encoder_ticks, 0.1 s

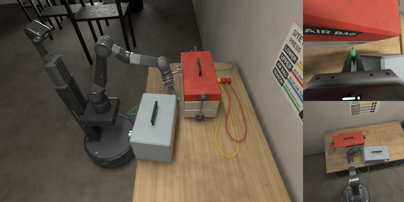R joints 0 32 72 -37 59 9, 671 -163 982, 34 -52 -79, 0 -84 55, 13. Torso joints 283. Base. Camera 679 -933 1800, -14 67 -73, 99 9 -10
2043,2413,2862,1626,2723,2150,13,283,0,0,2048

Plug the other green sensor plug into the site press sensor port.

2043,2420,2851,1627,2725,2147,0,283,0,0,2048
